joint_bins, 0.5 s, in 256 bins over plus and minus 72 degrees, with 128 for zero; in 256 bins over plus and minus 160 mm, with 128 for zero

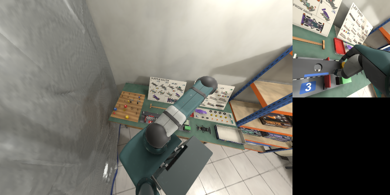R joints 90 67 124 -49 0, 74 -406 127, 0 0 -100, 0 -100 0, 16, tips 18 25 124, 15 69 126, 7 44 74. Torso joints 910. Base. Camera -5 126 1053, 45 -38 -81, -65 -76 0

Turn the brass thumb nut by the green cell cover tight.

137 127 120 138 128 43 128 128 128 128 127 127 128 128 128 128 128 128 128
